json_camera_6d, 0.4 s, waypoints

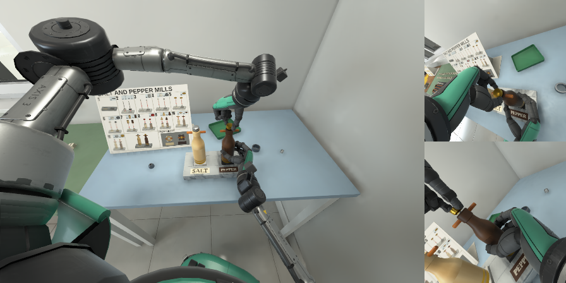R 71 25 571, -62 -42 66, 77 -46 44, 47, tips 14 13 124, 21 75 125, 5 76 125, -13 75 122, -28 90 109. L 61 -60 496, 4 71 70, 61 54 -58, 12, tips 15 -28 124, 15 -64 125, 7 -45 63, -10 -43 56, -22 -42 51. Base. Head 21 40. Camera 531, -3 -72 -70
{"right": {"position": [0.071, 0.025, 0.571], "rotation": [-0.118, -0.783, -0.611, 0.774, -0.458, 0.438], "gripper": 0.047, "thumb": [0.014, 0.013, 0.124], "index": [0.021, 0.075, 0.125], "middle": [0.005, 0.076, 0.125], "ring": [-0.013, 0.075, 0.122], "little": [-0.028, 0.090, 0.109]}, "left": {"position": [0.061, -0.060, 0.496], "rotation": [0.795, -0.447, 0.410, 0.605, 0.544, -0.581], "gripper": 0.012, "thumb": [0.015, -0.028, 0.124], "index": [0.015, -0.064, 0.125], "middle": [0.007, -0.045, 0.063], "ring": [-0.010, -0.043, 0.056], "little": [-0.022, -0.042, 0.051]}, "base": [0.000, 0.000, 0.000], "head": [0.373, 0.701]}

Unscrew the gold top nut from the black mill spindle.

{"right": {"position": [0.071, 0.025, 0.572], "rotation": [-0.119, -0.783, -0.610, 0.774, -0.458, 0.437], "gripper": 0.032, "thumb": [0.015, 0.032, 0.121], "index": [0.021, 0.065, 0.124], "middle": [0.005, 0.071, 0.124], "ring": [-0.013, 0.072, 0.121], "little": [-0.028, 0.090, 0.109]}, "left": {"position": [0.062, -0.060, 0.497], "rotation": [0.997, 0.026, -0.077, -0.073, 0.696, -0.715], "gripper": 0.017, "thumb": [0.015, -0.024, 0.125], "index": [0.016, -0.068, 0.125], "middle": [0.007, -0.045, 0.063], "ring": [-0.010, -0.043, 0.056], "little": [-0.022, -0.042, 0.051]}, "base": [0.000, 0.000, 0.000], "head": [0.372, 0.701]}
